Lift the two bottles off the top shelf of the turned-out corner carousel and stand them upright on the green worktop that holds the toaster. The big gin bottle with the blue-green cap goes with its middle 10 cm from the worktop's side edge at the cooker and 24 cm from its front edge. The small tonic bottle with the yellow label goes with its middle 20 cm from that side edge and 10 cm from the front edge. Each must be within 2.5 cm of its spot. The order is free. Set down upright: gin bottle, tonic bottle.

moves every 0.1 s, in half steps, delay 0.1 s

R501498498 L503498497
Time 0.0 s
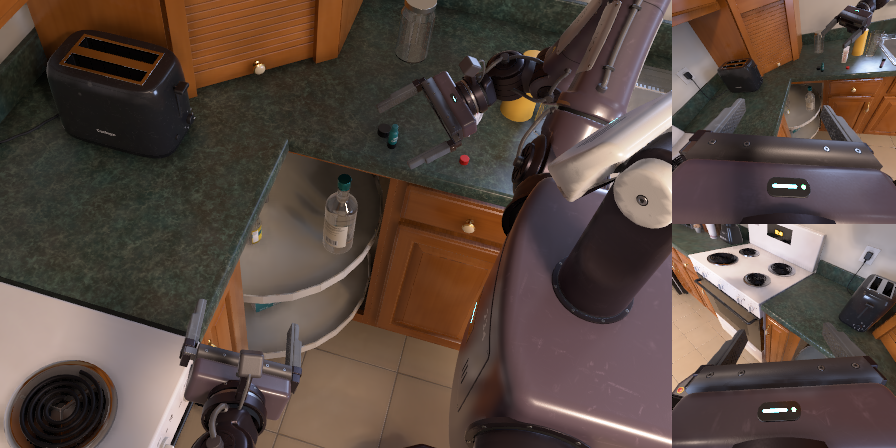C553 R538706453414540468457479588110e609609443 L485688353500531595595529491110e520682221

R503500499 L503502497
R503508497e500510500 L501508498e499510502
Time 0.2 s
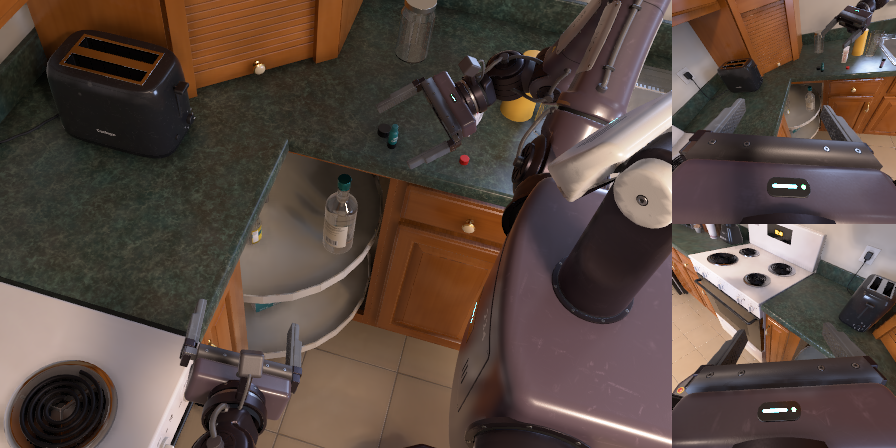C553 R538706453414540468457479588110e609609443 L485688353500531595595529491110e520682221

R502516496e500518500 L501516498e497522501
R501524498e500526500 L503524499e499530502
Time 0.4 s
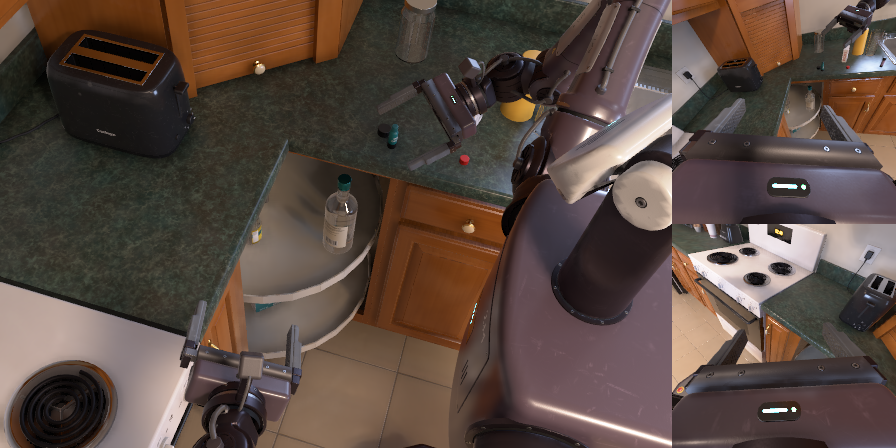C553 R538708453414540468457479588110e609611443 L485690353500531595595529491110e520684221

R503530499e500534500 L503532497e499534502
R503538499e499540502 L502540496e500540500
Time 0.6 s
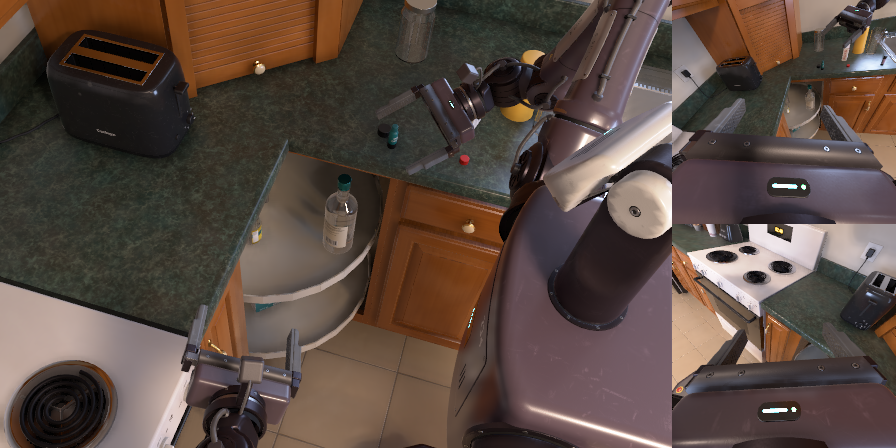C553 R538710453414540468457479588110e609612443 L485693353500531595595529491110e520686222

R502546496e498546506 L502546496e500542500
R502550496e499548508 L503550499e502544501
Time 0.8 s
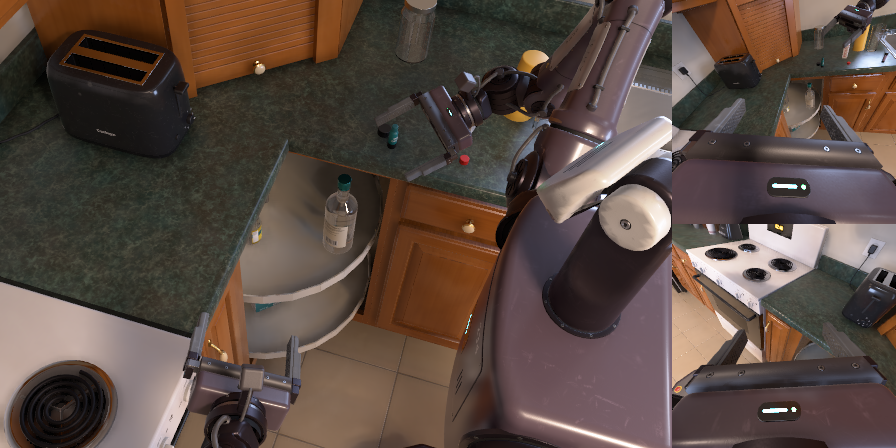C553 R538715453414540468457479588110e609617443 L485698353500531595595529491110e521690221

R501544498e500544504 L503544499e500542500
R503536499e500540500 L503536499e499540502
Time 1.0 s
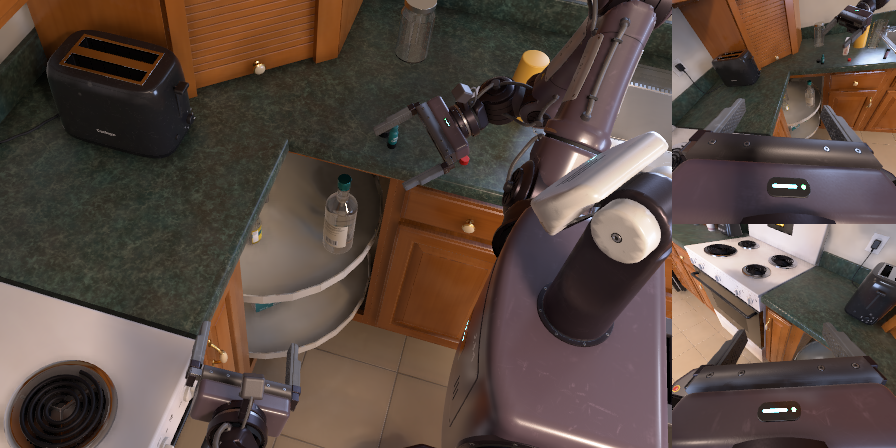C553 R538721453414540468457479588110e609622444 L485704353500531595595529491110e521695221

R503536499e500538500 L502536496e499540502
R502536496e500538500 L502536496e499540502
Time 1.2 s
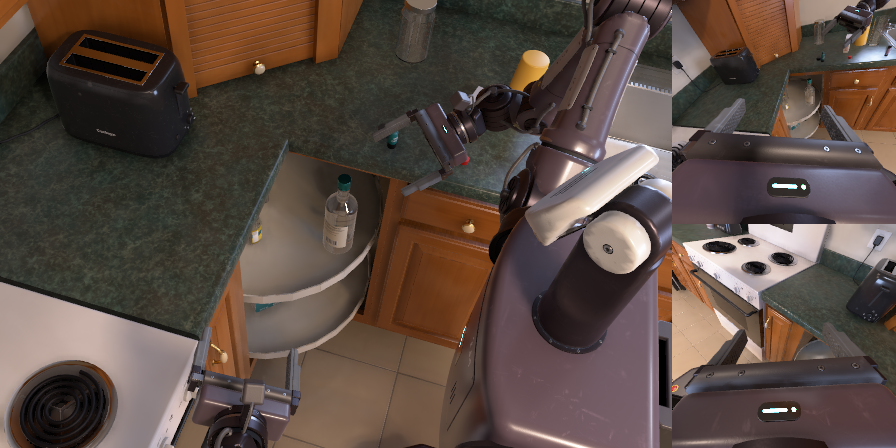C553 R538725453414540468457479588110e609627444 L485708353500531595595529491110e521699221

R502534496e499536497 L502534496e497540501
R503536499e499540497 L503536499e497542501
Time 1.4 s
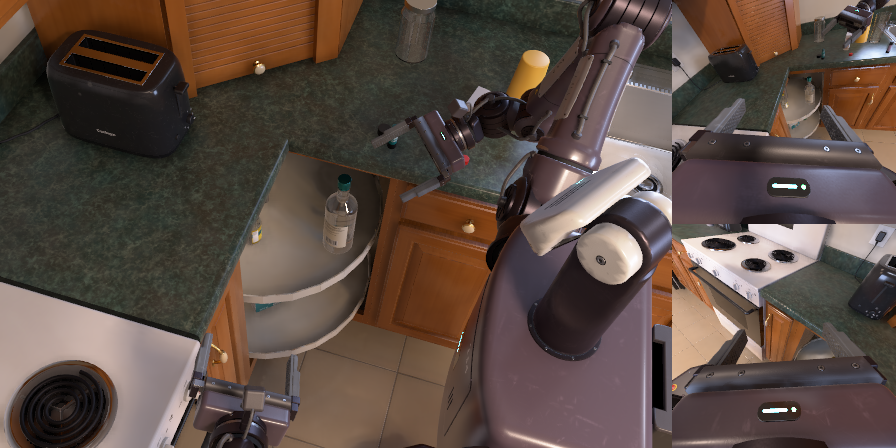C553 R538730453414540468457479588110e609631444 L485712353500531595595529491110e521703221

R503540499e500542500 L503542499e499544502
R501540498e500542500 L503540499e500542500
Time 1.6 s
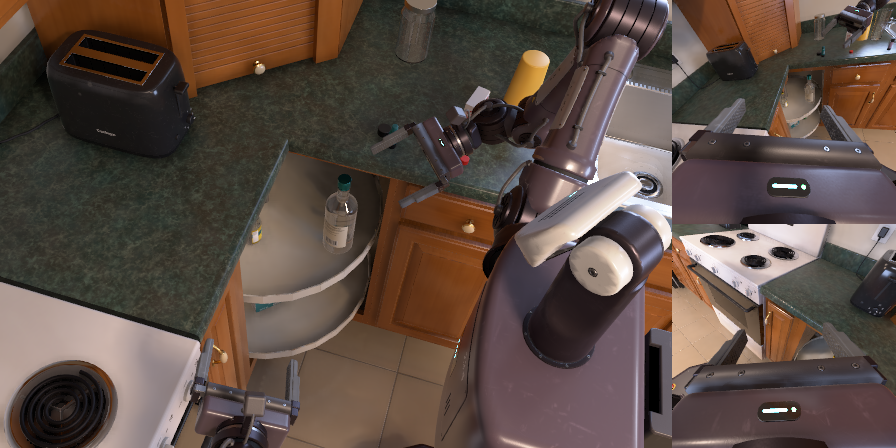C553 R538734453414540468457479588110e609635444 L485716353500531595595529491110e521708221

R501540498e499542502 L502540496e500542500
R501538498e500540500 L502538496e500542500
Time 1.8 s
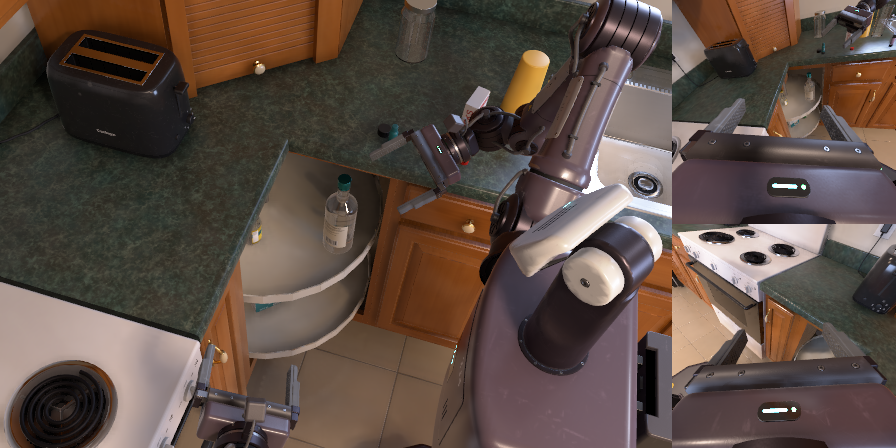C553 R538739453414540468457479588110e609640444 L485721353500531595595529491110e521712221

R503540499e499542502 L501540498e499542502
R503538497e500540500 L503538499e499542502
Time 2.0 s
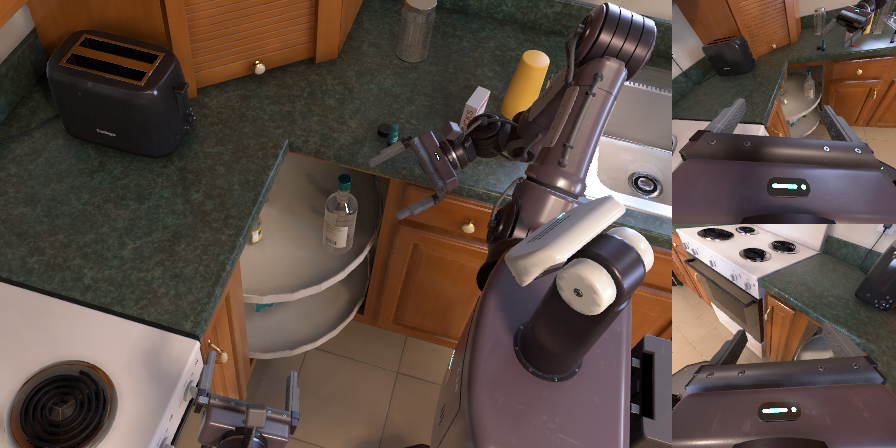C553 R538743453414540468457479588110e609645444 L485725353500531595595529491110e521717221

R502536496e500538500 L503536499e499540502
R501534498e500536500 L503536497e500538500
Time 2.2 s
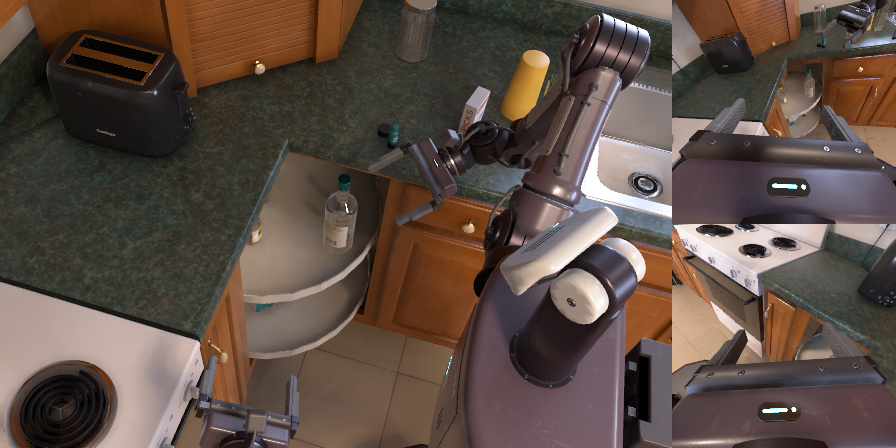C553 R538748453414540468457479588110e609649444 L485730353500531595595529491110e521721221

R501534498e498538499 L502536496e500538500
R503536499e498540499 L501538498e497540501
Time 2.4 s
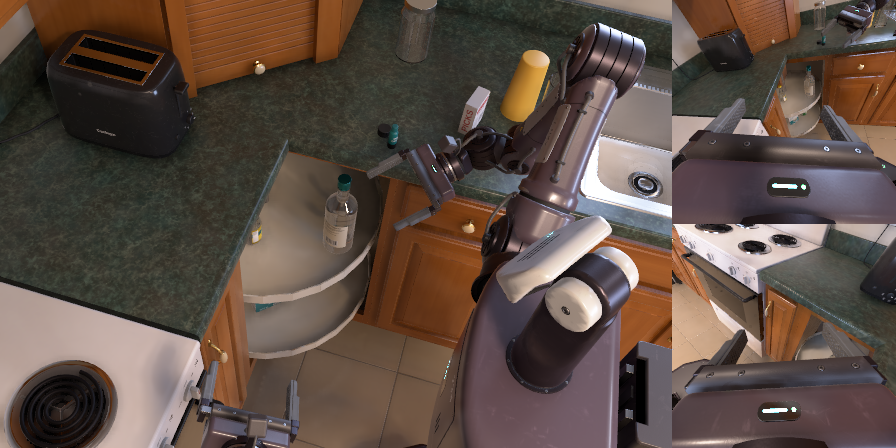C553 R538753453414540468457479588110e609655444 L485735353500531595595529491110e521728221

R503538499e500540500 L501538498e497542501
R501538498e500540500 L501538498e499542502
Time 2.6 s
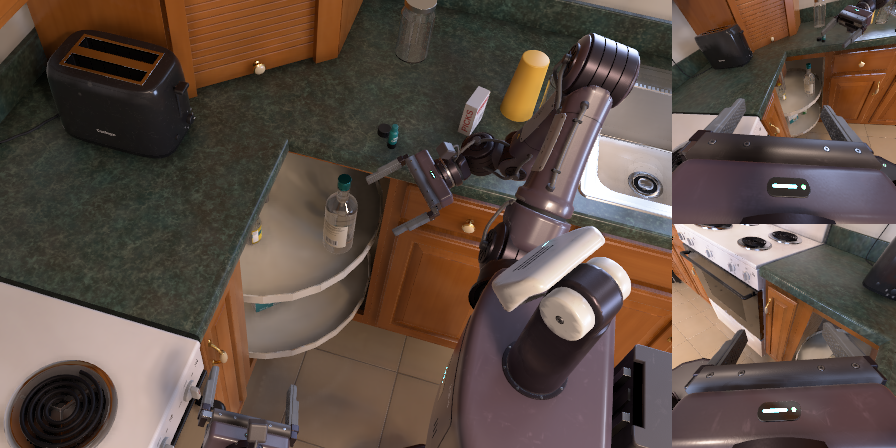C553 R538756453414540468457479588110e609657444 L485738353500531595595529491110e521730221

R501540498e499542502 L503540497e500542500
R501540498e499542502 L503540497e500542500
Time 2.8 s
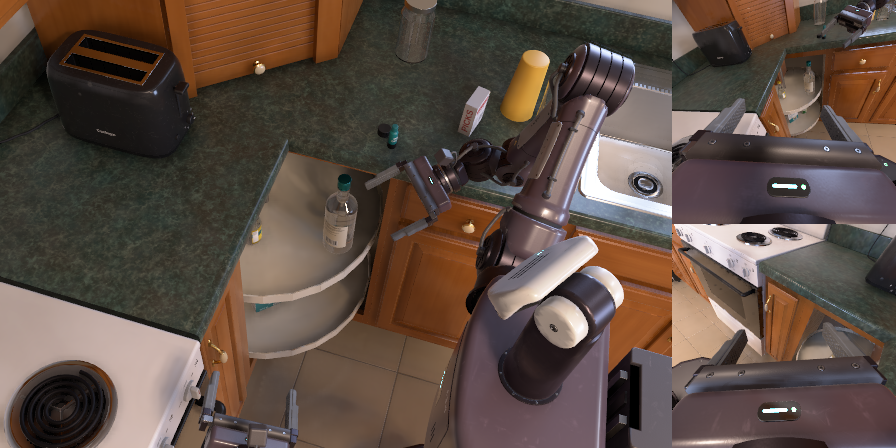C553 R538760453414540468457479588110e609662444 L485743353500531595595529491110e521734221

R503538499e500540500 L501538498e499542502
R503538499e500540500 L501538498e499542502
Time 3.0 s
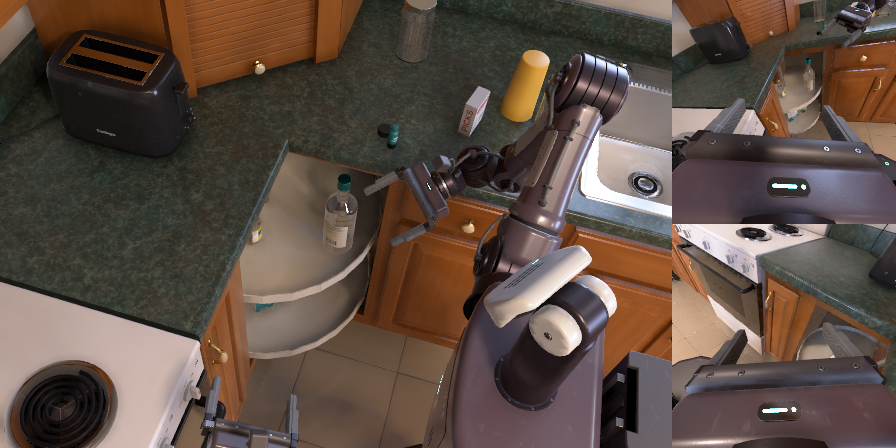C553 R538765453414540468457479588110e609667444 L485747353500531595595529491110e521739221

R501538498e500540500 L503538499e499540502
R502536496e501538498 L503536499e499540502
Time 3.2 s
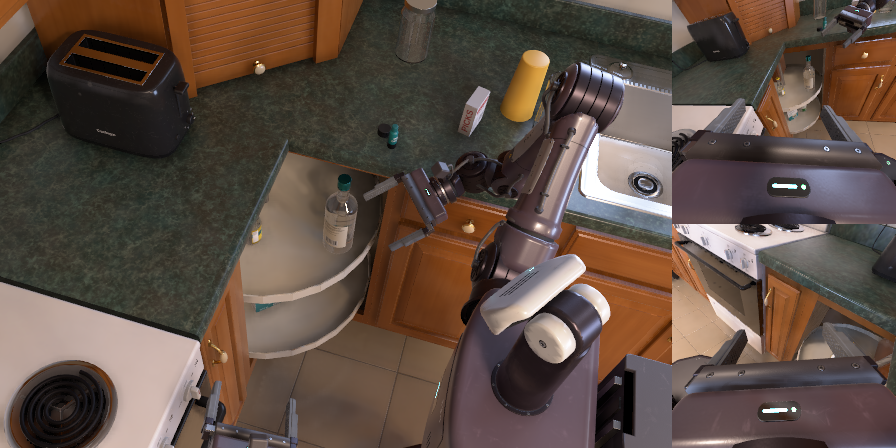C553 R538769453414540468457479588110e609671444 L485752353500531595595529491110e521743221

R502530496e500534496 L501532498e497538501
R503524499e500530491 L502524496e497536501
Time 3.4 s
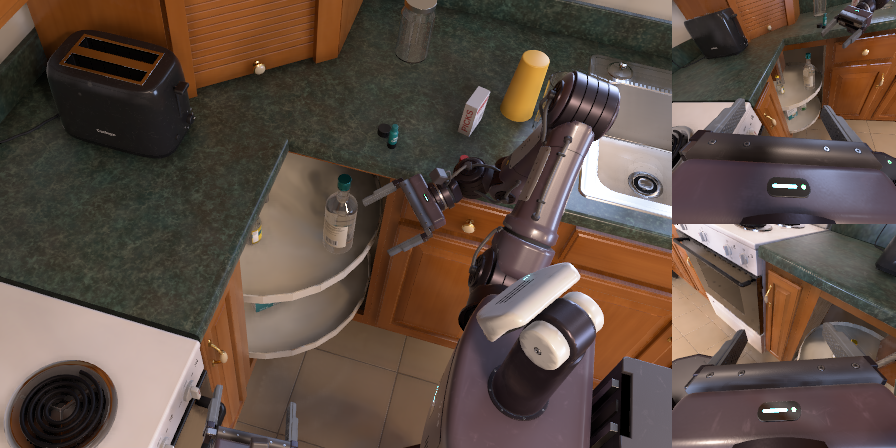C553 R538773453414540468457479588110e609675444 L485756353500531595595529491110e521748221

R503516499e501520494 L502516496e497526501
R501506498 L503508499
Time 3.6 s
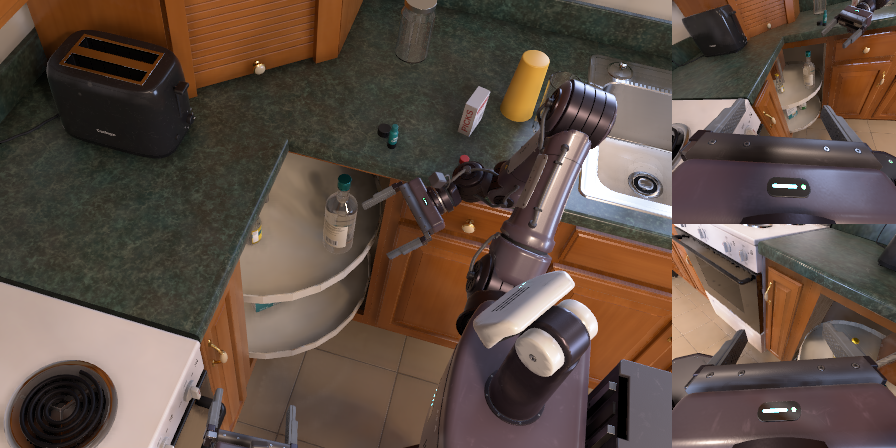C553 R538776453414540468457479588110e609679443 L485758353500531595595529491110e520752221

hold
hold
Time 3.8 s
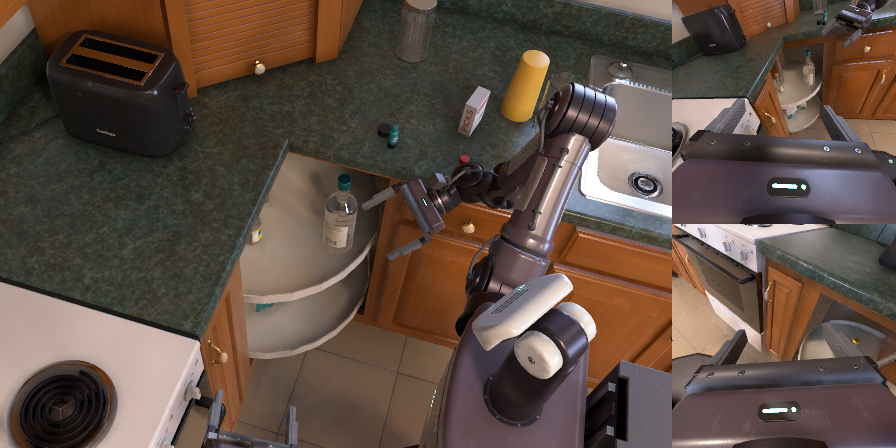C553 R538776453414540468457479588110e609679442 L485759353500531595595529491110e520753222

L501500498
hold
hold
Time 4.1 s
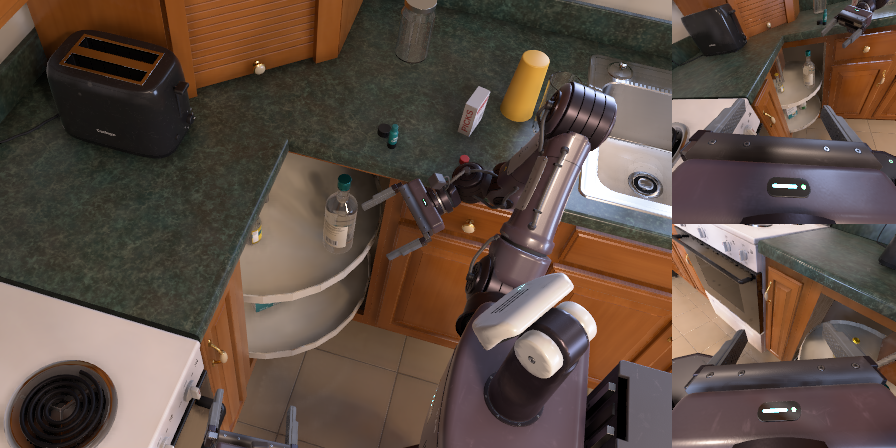C553 R538776453414540468457479588110e609679443 L485759353500531595595529491110e520753222

R503500499496502498500
R502504501493504497500
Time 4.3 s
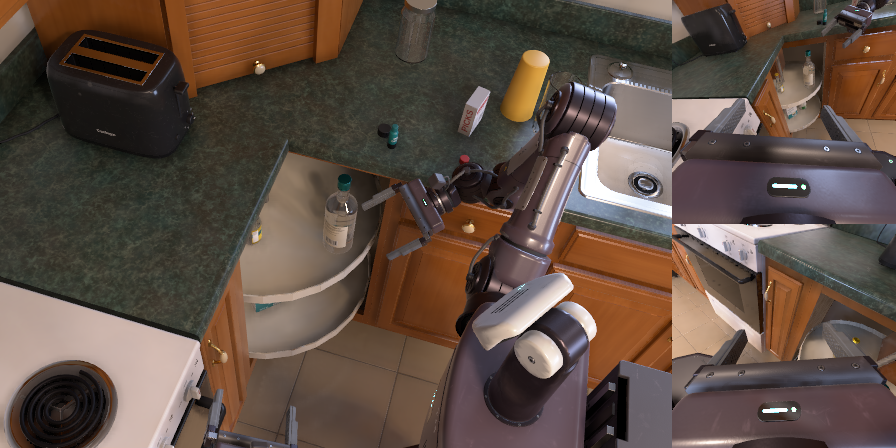C553 R538776453414540468457480588110e609680443 L485759353500531595595529491110e520753222

R499516506493514497500
R496534514494526498500
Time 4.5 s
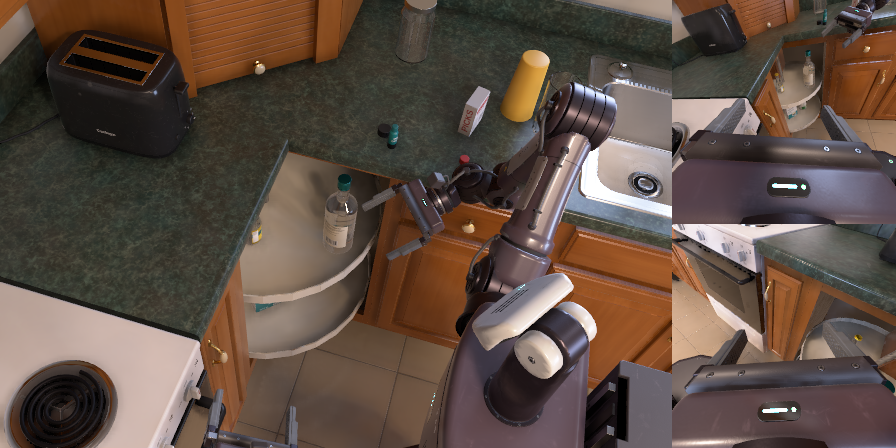C553 R538777453414540469459483590110e609680443 L485759353500531595595529491110e520753222

R494544519496534498500
R494546524497536497500
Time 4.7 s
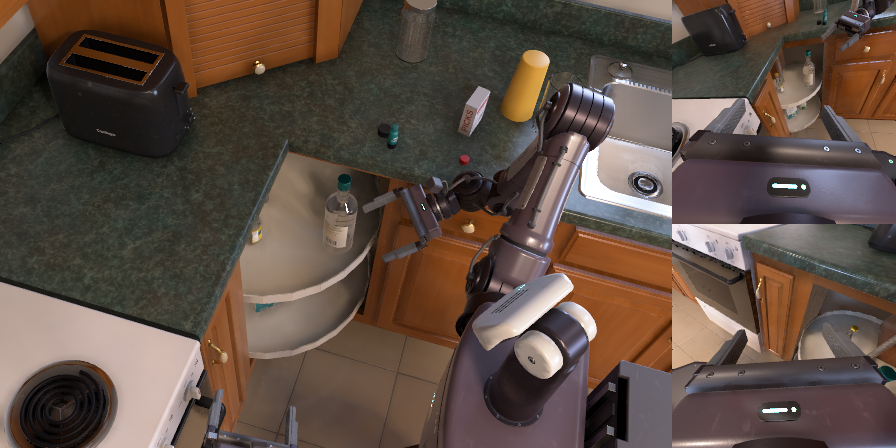C553 R537782455411540478470485594110e609682444 L485759353500531595595529491110e520753222

R496542524497536497500
R498540525497536497500
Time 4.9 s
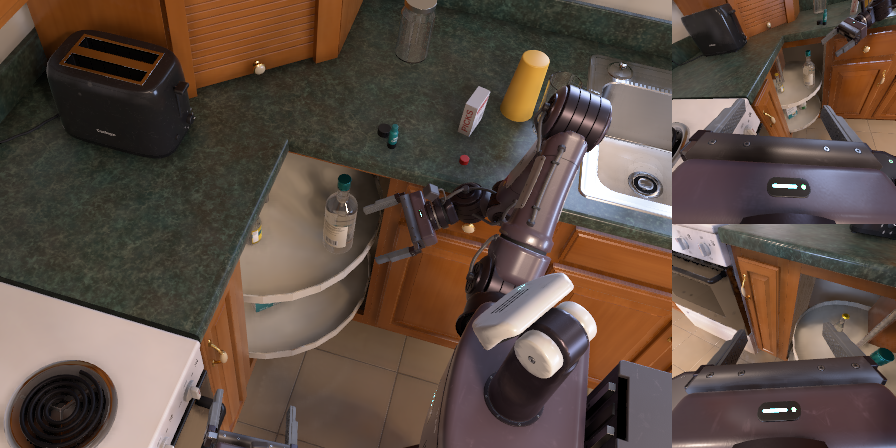C553 R537787458410541490483487598110e610685447 L485759353500531595595529491110e520753222

R498538525497536497500
R498536525498538495500
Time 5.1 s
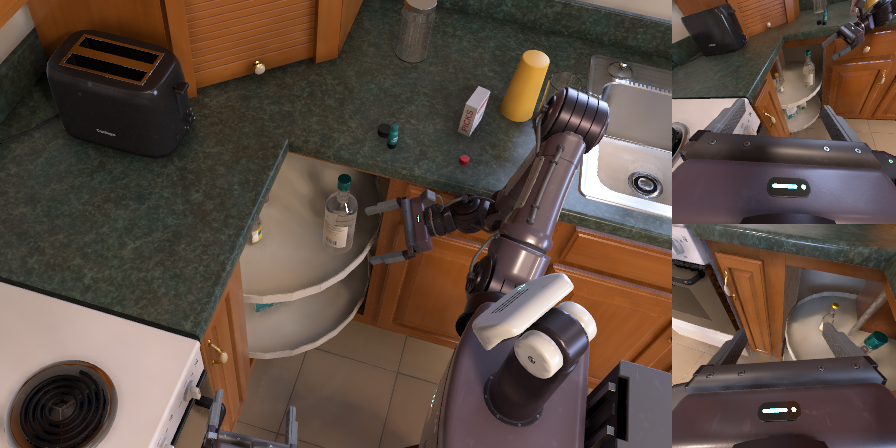C553 R536791461409542502497488599110e611688449 L485759353500531595595529491110e520753222

R498530525498538495500
R500526526497536497500
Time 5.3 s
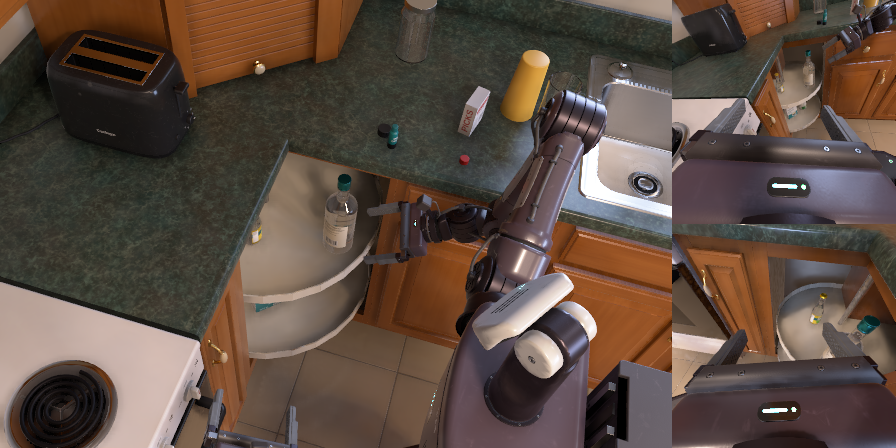C553 R536795464411544515511489599110e612691451 L485759353500531595595529491110e520753222

R501526529496536498500
R501524529495536496500
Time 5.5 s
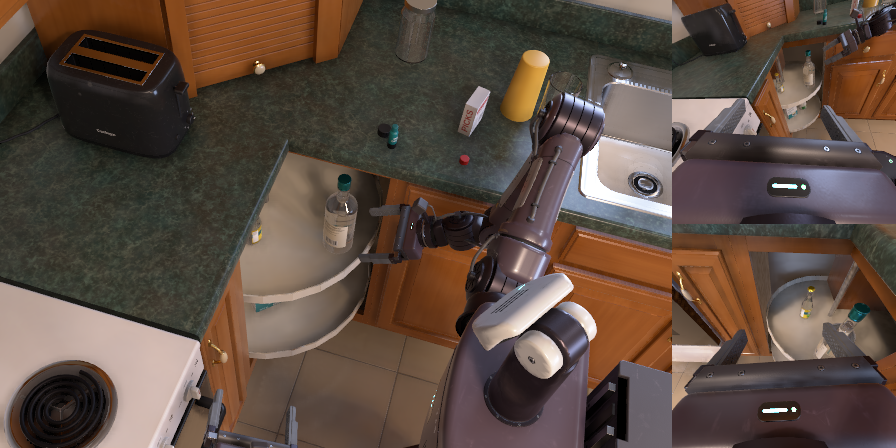C553 R536798467415545526524490597110e612694453 L485759353500531595595529491110e520753222

R499520528495536496500
R501518527495536496500
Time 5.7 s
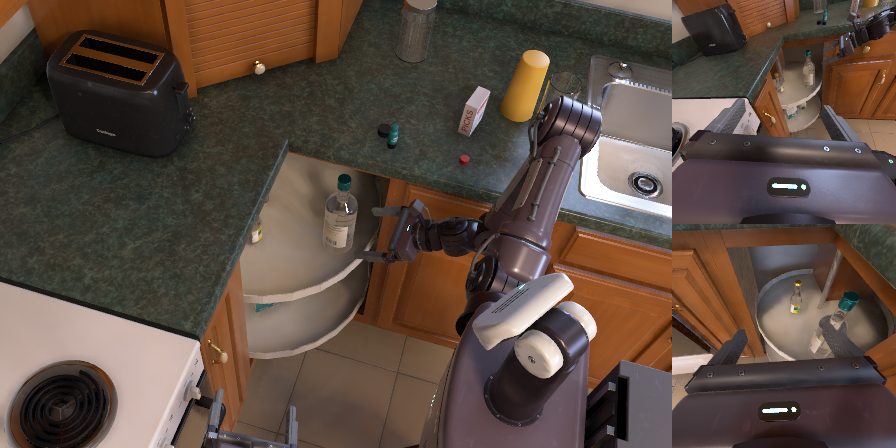C553 R535801471420547536537492592110e613697454 L485759353500531595595529491110e520753222

R501516527494536498500
R503512529496536498500
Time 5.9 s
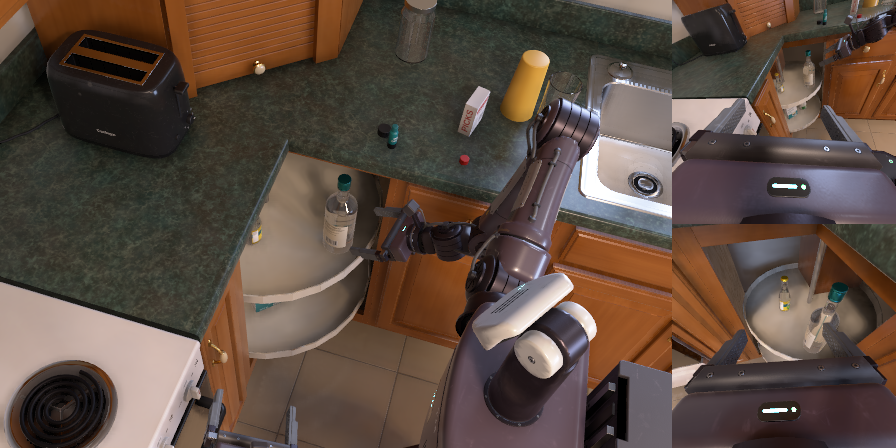C553 R535804474428549548553494585110e613701456 L485759353500531595595529491110e520753222

R503510528494536498500
R502508525491534500500
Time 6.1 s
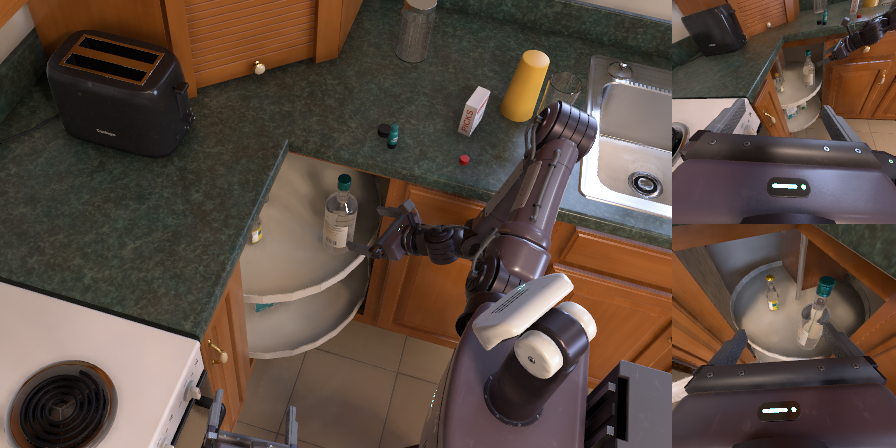C553 R536805478435551557564495577110e613703457 L485759353500531595595529491110e520753222

R501510522493534501500
R500512524494536499500
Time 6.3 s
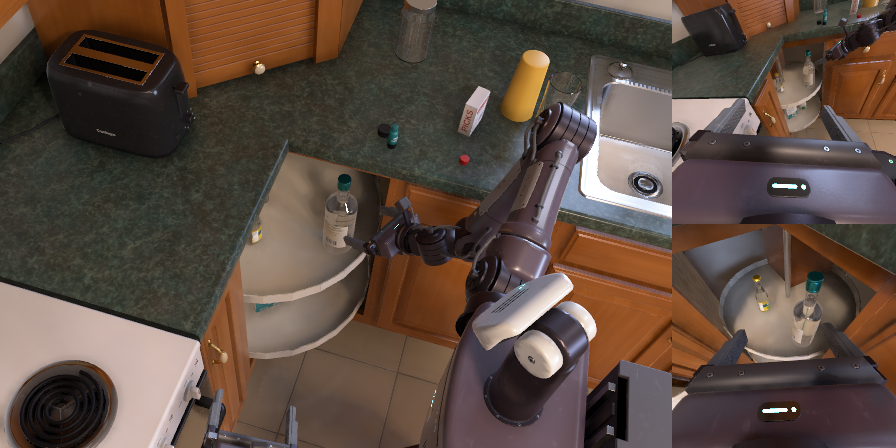C553 R536806480441552561571497571110e614704457 L485759353500531595595529491110e520753222

R498516525494536499500
R496516524497536501500
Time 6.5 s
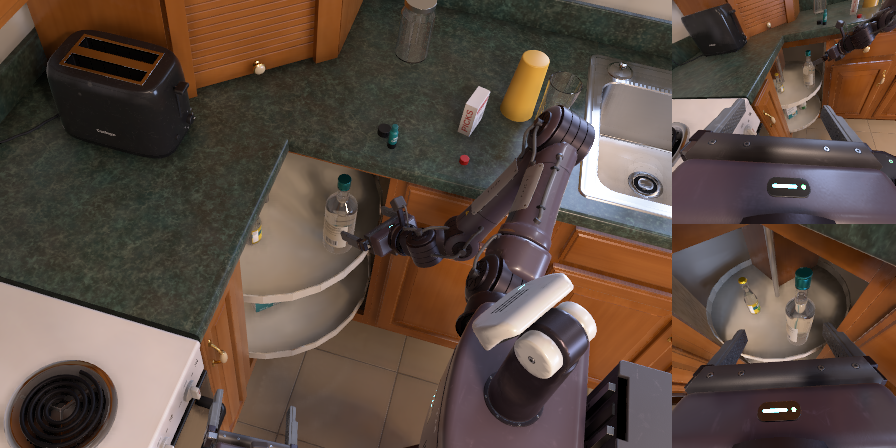C553 R535808484452554569582499557110e614708459 L485759353500531595595529491110e520753222

R494520524497536501500
R490526522497534501500
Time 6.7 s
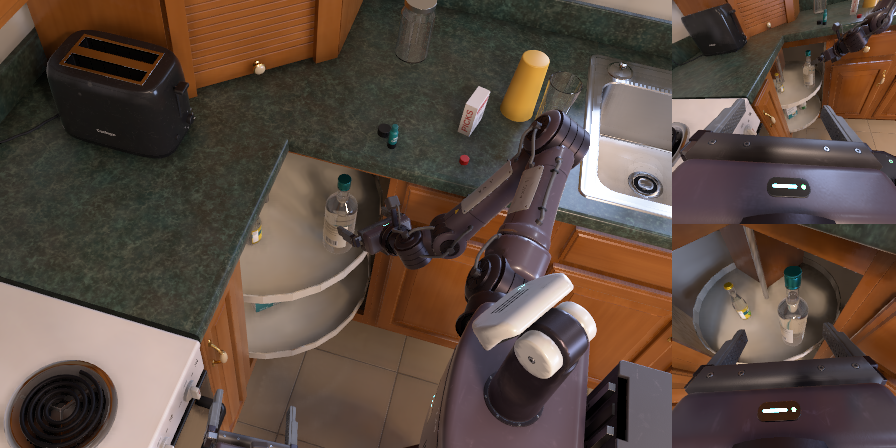C553 R534811486462555575589500545110e613714460 L485759353500531595595529491110e520753222

R489524519502530501500
R490522513503522499500
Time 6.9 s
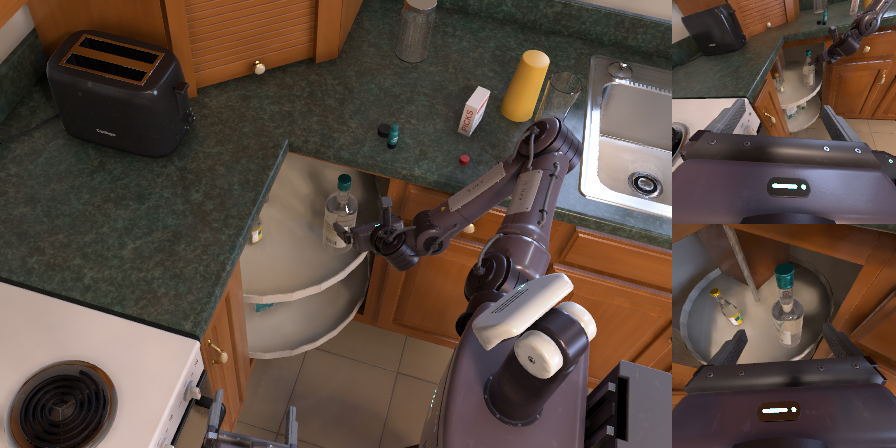C553 R533813489471554579594500534110e612721462 L485759353500531595595529491110e520753222

R491520507502518501500
R491522505502516501500
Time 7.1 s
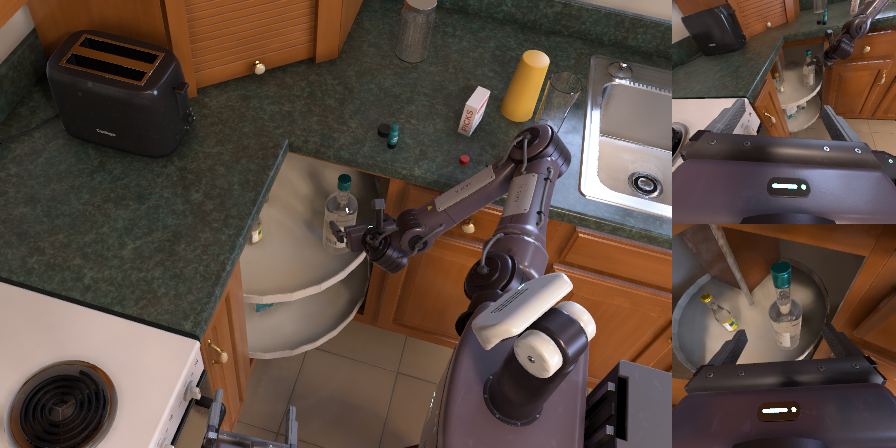C553 R532815490475553581596500530110e611724463 L485759353500531595595529491110e520753222

R491522507503516499500
R490520509504516500500
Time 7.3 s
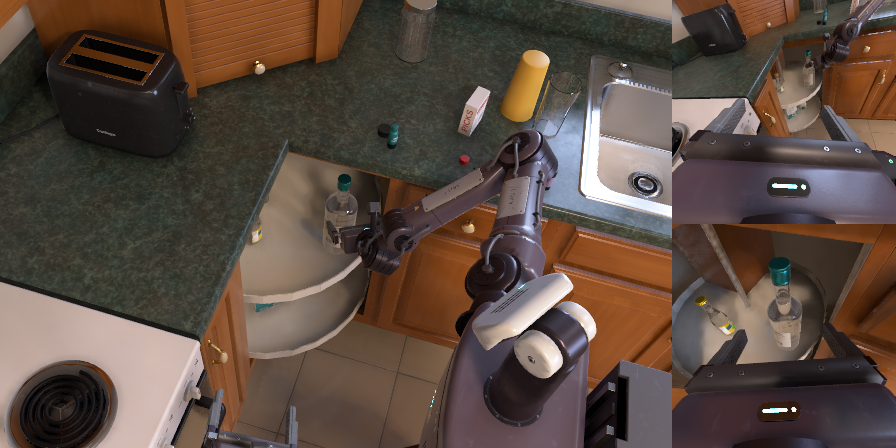C553 R530818490481553583597500523110e603732466 L485759353500531595595529491110e520753222

R488514508504512500500
R496510505
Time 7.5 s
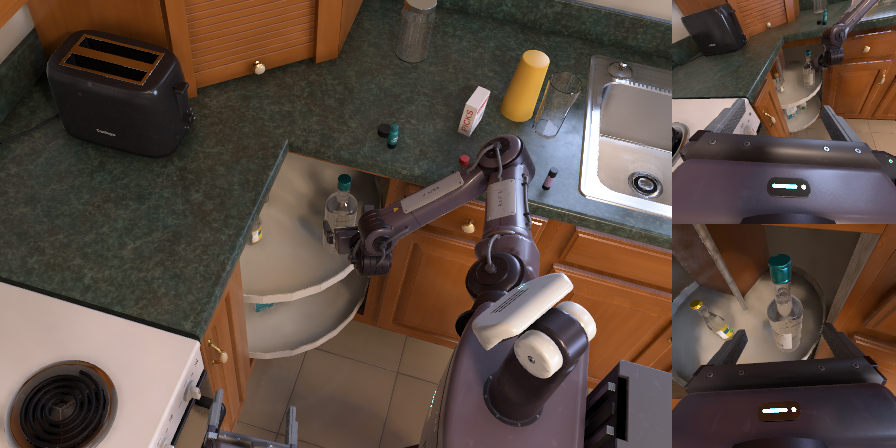C553 R528819491483551584598500519110e598735467 L485759353500531595595529491110e520753222

hold
R506500501500502500500
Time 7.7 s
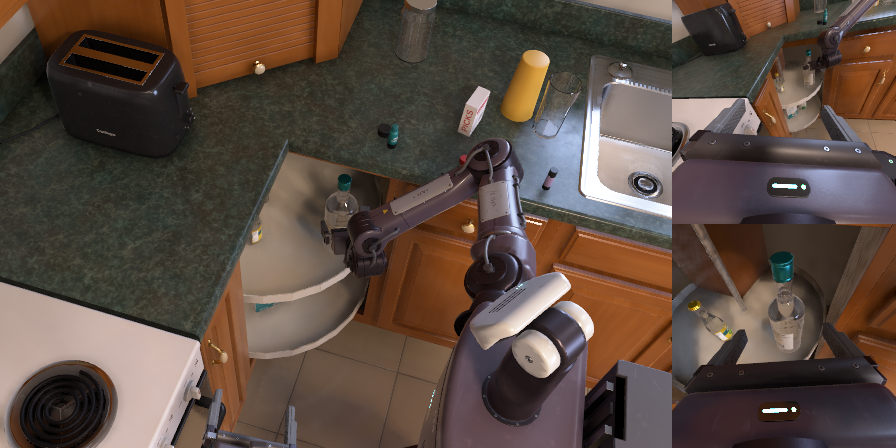C553 R528820492485551585598500518110e594738467 L485759353500531595595529491110e520753221

hold
hold
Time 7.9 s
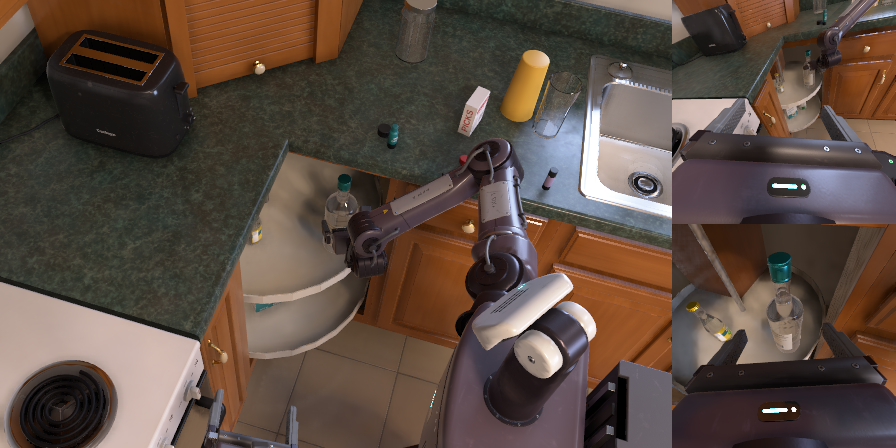C553 R528820492485551585599500517110e594739467 L485759353500531595595529491110e520753221

hold
hold
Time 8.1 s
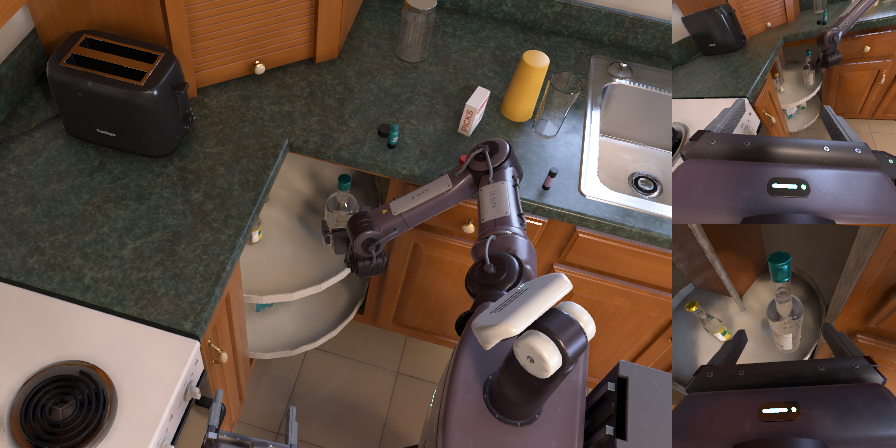C553 R528820492485551585599500517110e594739467 L485759353500531595595529491110e520753221

hold
R503498497
R503496497
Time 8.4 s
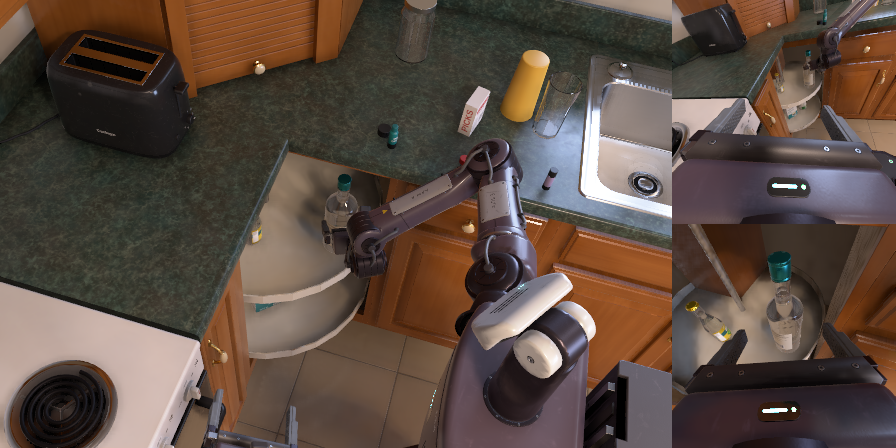C553 R528820492485551585599500517110e594739467 L485759353500531595595529491110e520753221

hold
hold
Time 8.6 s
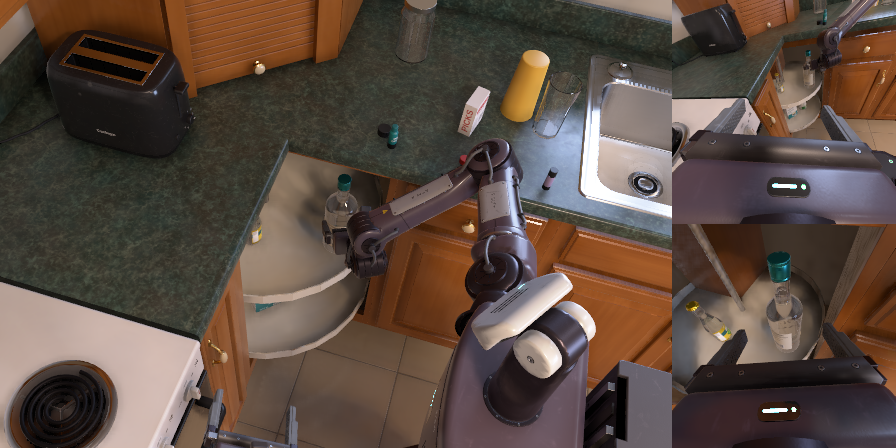C553 R528820492485551585599500517110e594739467 L485759353500531595595529491110e520753221

R500510509
R497522523502500501500
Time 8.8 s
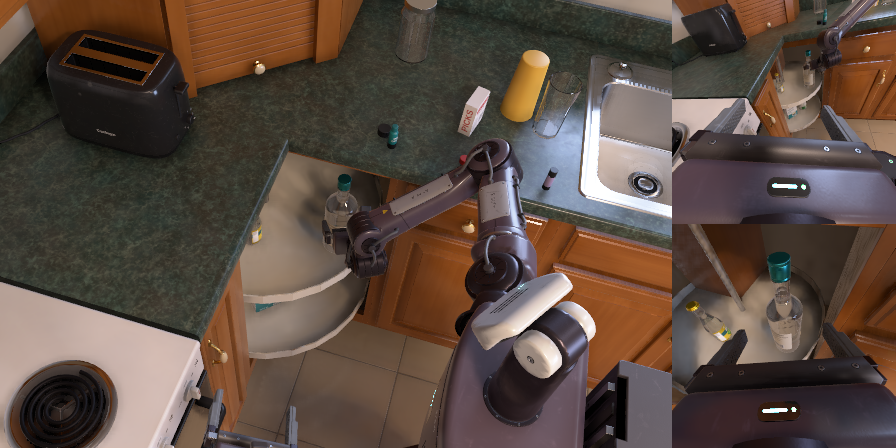C553 R528820492485551585599500517110e594739467 L485759353500531595595529491110e520753221

R494534539504502502500e499492502
R492544549
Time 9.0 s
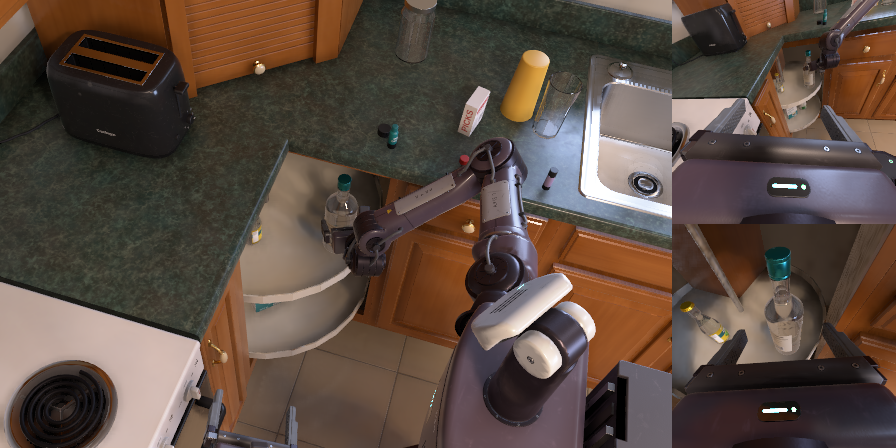C553 R528824495486550585599500516110e595738467 L485759353500531595595529491110e520753221

R489546556502500501500
R492546560504500500500
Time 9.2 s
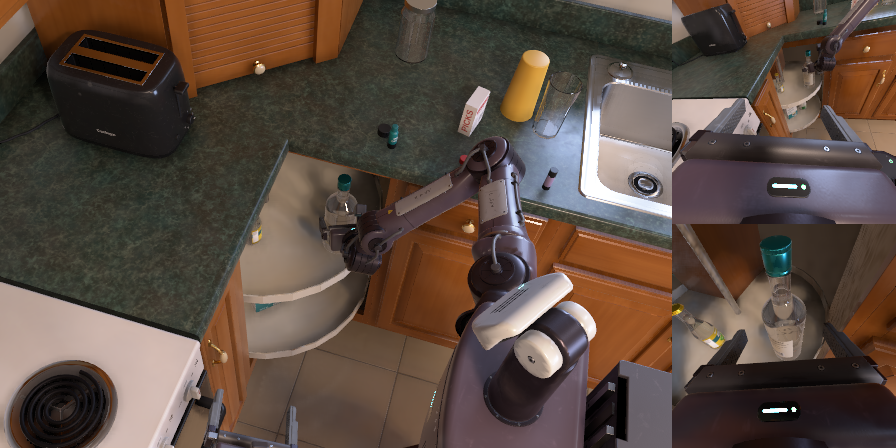C553 R527829501487549586599500515110e594737467 L485759353500531595595529491110e520753221

R491538555
R493528547
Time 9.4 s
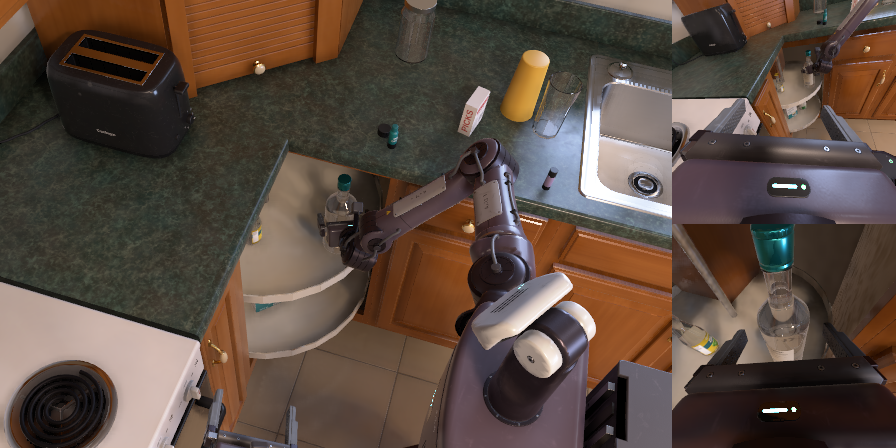C553 R525834508487548587599500515110e591739467 L485759353500531595595529491110e520753221

R495520537
R497516527
